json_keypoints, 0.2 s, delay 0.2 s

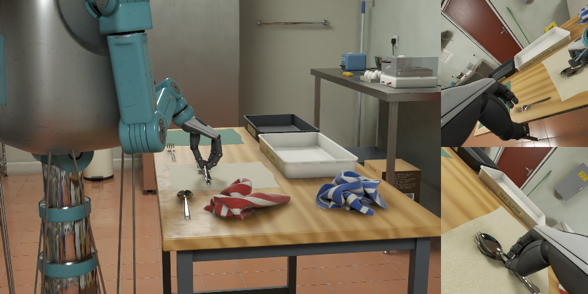R 373 -104 33, 0 0 -100, 83 -56 0, 2, tips 15 38 124, 21 55 125, 4 55 125. L 350 176 200, -1 0 -100, -97 23 1, 45, tips 15 -17 124, 21 -77 125, 4 -77 125. Base. Camera -715 -1369 437, 66 73 -21, 74 -67 -1
{"right": {"points": [373.1, -103.5, 153.0, 363.9, -97.5, 33.0, 381.9, -109.5, 32.9], "thumb": [15.4, 38.4, 124.1], "index": [21.3, 54.6, 125.2], "middle": [3.7, 55.4, 125.2]}, "left": {"points": [350.4, 176.0, 319.9, 317.9, 183.9, 200.1, 381.5, 169.0, 199.6], "thumb": [15.4, -16.7, 123.9], "index": [21.0, -76.9, 125.1], "middle": [4.3, -77.1, 125.2]}, "base": [0.0, 0.0, 0.000]}

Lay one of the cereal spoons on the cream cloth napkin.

{"right": {"points": [372.9, -103.7, 149.5, 362.9, -97.0, 29.6, 382.6, -110.2, 29.5], "thumb": [15.4, 36.9, 124.3], "index": [21.0, 55.8, 125.3], "middle": [3.7, 56.8, 125.2]}, "left": {"points": [350.4, 175.9, 319.9, 317.8, 183.9, 200.1, 381.6, 169.0, 199.7], "thumb": [15.5, -16.4, 124.0], "index": [21.0, -77.0, 125.1], "middle": [4.3, -77.0, 125.2]}, "base": [0.0, 0.3, 0.000]}
